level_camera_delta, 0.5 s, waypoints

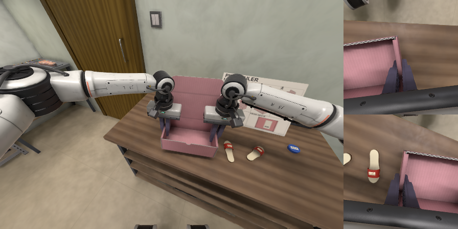R 186 428 300, 2 100 0, -98 2 19, 8. L -29 435 341, 0 100 1, -98 0 19, 8. Base. Head 0 43. Camera 1186, 0 68 73, 100 0 0

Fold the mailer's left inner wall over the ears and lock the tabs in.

R500515500500500499499 L500514500500500500499 B500500500
